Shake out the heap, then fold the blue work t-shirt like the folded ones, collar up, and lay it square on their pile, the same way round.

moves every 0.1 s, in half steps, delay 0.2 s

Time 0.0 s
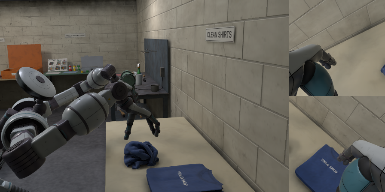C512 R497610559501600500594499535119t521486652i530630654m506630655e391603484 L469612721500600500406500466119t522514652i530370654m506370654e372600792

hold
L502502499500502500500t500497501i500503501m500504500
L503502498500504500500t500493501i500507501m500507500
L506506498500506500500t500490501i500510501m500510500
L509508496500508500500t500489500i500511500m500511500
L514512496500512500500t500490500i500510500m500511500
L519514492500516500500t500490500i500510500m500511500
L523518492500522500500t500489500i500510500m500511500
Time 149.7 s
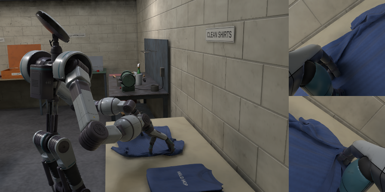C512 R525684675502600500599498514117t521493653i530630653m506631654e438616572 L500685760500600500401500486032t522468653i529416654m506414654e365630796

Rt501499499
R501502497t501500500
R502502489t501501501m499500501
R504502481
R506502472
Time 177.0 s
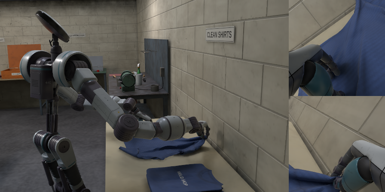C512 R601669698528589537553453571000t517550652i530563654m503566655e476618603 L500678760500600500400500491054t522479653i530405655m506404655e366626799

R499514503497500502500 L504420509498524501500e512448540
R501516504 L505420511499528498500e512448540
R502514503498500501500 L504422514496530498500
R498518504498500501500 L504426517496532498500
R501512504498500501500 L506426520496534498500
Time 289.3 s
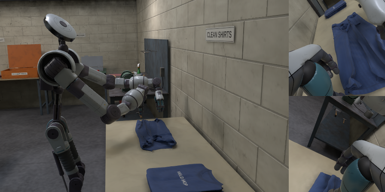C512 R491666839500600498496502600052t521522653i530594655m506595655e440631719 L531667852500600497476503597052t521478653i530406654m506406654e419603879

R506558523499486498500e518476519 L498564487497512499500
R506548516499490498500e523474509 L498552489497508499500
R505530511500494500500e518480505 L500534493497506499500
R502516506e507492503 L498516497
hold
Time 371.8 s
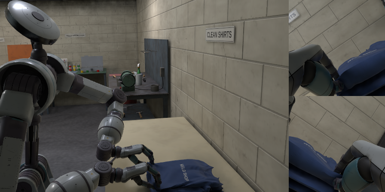C512 R512666541566574508574433511002t518550651i528572654m506572655e379642446 L505666591566574509426567491000t526450652i526427655m505433654e453598689

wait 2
R500504500502500499500i501478491 L500506500e494510502
R500506500 L501510502e486518504
R500510500 L499512503e480524506
R503506501502502499500t507529488m500487494 L501508502499498498500e480520506
Le487514502
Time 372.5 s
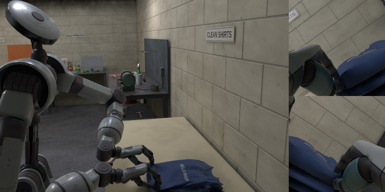C512 R512667541566574509574433510002t518550651i529571654m506572655e378643447 L505667591566574509426567491000t526450652i525427655m505433654e451601690

hold
Rt507529487i500477490
hold
hold
Ri496478491
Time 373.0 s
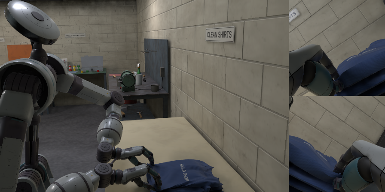C512 R512668541567574509573433509002t519550651i532571654m506572655e377643448 L505668591567574509427567490000t526450652i525427655m505433654e449603690

hold
Rt505526489i496481492m501487494 Lt500474489i503523491m501509496
Rt505512496i499490496m500494497 Lt498488495i503512495m501502498
Rt503496501i500501499m500502499 Lt496504500i503501499m501494500
Rt503490502i500505500m500504499 Lt495510501i503497499m501492500
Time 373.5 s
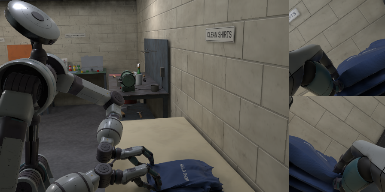C512 R512668541567574509573433509002t518549652i530571655m506572655e377643448 L505668591567574509427567490000t526450652i526427655m505432654e449603690

Rt503490501i500505500m500505499 Lt495511502i503497500m500493500
Rt502491501i500505500m500504500 Lt496509501i502496500m500495500
Rt501495500i500502500m500501500 Lt498504500i501498500m500498500
Rt500496501i500500501 Lt499501500i499500500m500501500
Rt499492501i500503500m500503500 Lt500504500i499497500m500498500
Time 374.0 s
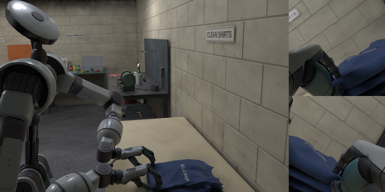C512 R512668541567574509573433509016t522540653i530577654m506577654e377643448 L505668591567574509427567490018t521461653i530423654m506423654e449602690

R500502500t499490501i500505500m500506500 Lt500507500i500495500m500495500
Rt499490500 Lt501508500
L500502500t501508500
Lt501508501
Rt500503500
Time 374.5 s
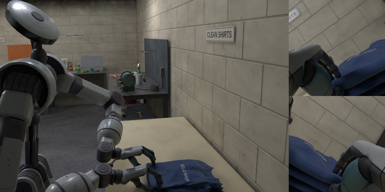C512 R512668541567574509574433509032t521530653i530582655m506582654e377643448 L505668591567574509427567490026t521464652i530419654m506418654e449603690

Rt500505500 Lt500507502
hold
Rt500503500
Lt500504501
hold
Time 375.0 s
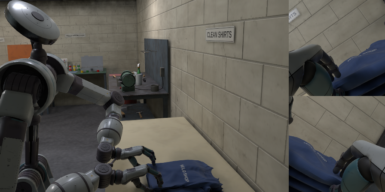C512 R512668541567574509573433509028t521534653i530582655m506583654e377643448 L505668591567574509427567490030t522468653i530418654m506418654e449603690

Rt500498500i500502500m500502500 Lt500506501i500497500m500497500
Rt500494500i500506500m500505500 L500502500t499510501i500494500m500494500
R498500501m500505500 L497502499t499511501
R496498501 L494502499t499511500
R491498501 L492502498t499511500
R487496499 L486500497501502502500
R486494500498498501500 L483498497t500510501
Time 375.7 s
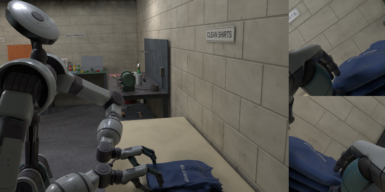C512 R511668541567574509573433509040t521528653i530588655m506588654e376643447 L504667591567574509427567489039t521471653i530412654m506412654e449603690

R483490499 L482492498t500501500
R479488497t500499500i500501500m500501500 L479490497t501498500i500496500m500496500
R475486495t500495500i500505500m500505500 L476488497t500498500i500494500m500494500
R477482494499500503500t500494500i500506500m500506500 L476484499499500503500e485510510
R474480491500500507500 L471478500500500507500e473514518
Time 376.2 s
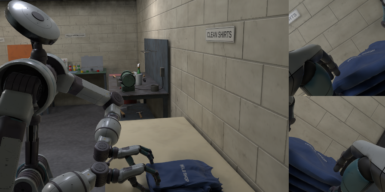C512 R507666540566574509574433510041t521528653i530589655m506588654e373641445 L500666590566574509426567490048t521479653i530410654m506410654e448604691

R472474490499500510500 L469474501499500510500
R471468488498500511500 L471468503498500508500
R473466489498500511500t500499500m500501500 L474466505498500511500t500501500i500499500m500499500
R484462491497500514500t500495500i500504500m500504500 L481464508497500514500t500504500i500495500m500495500
R496460493498500518500t500492500i500507500m500508500e552476470 L491458508498500518500t500508500i500492500m500492500e502470521
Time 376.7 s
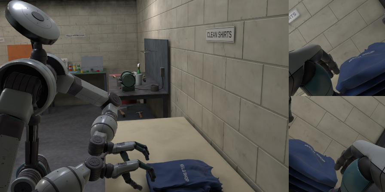C512 R499658538560579509579439511052t521522653i530594655m506594654e374635438 L492659591560579508421561490052t521478654i530406654m506406654e443604696

R506456494496500522500t501491500i500508500m500508500e570476472 L501456512497500521500t500508500i500492500m500492500e506460523
R510454493495500525500e580476476 L508454512498500526500e507454524
R514452493496500527500i500503500e584478482 L511452512496500527500e505452526
R516450492497500528500t500499500e588478487 L514448514496500527500e505448526
R521446488497500528500e591478492 L518446517497500528500e505446526
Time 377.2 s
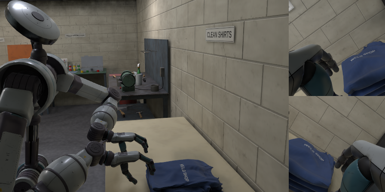C512 R499648536545589506588455512070t522513653i530603655m505603654e390629431 L491648593544589506411545489069t521487654i530397654m506397654e444594702

R526442488496500529500e594478497 L521442517497500528500e505442526
R530442487494500528500e596478503 L526440517496500527500e506440523
R533442488495500525500 L530440516495500525500e504440521
R534448489497500524500 L531446518497500524500e503446519
R533452492499500520500 L530452516496500519500e503454515
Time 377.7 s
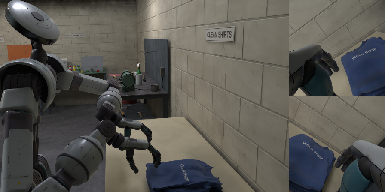C512 R504636533525597503596475513070t522512653i530603655m505603654e413624431 L495636597525597504404525488070t521487654i530397654m506397654e445580708

R529460493498500516500 L525460512498500516500e502464511
R524468493498500511500 L521468510498500511500e503470508
R517478496498500508500 L517476508498500508500e502478506
R511488498499500506500 L511488505499500506500
R506492501499500503500 L505492504
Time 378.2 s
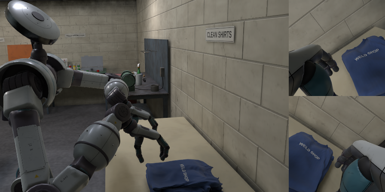C512 R510625531510600501599490514070t521512653i530603655m505603654e427621434 L501625601510600501401510487070t521487654i530397654m506397654e446571710

hold
L500500500
hold
hold
hold
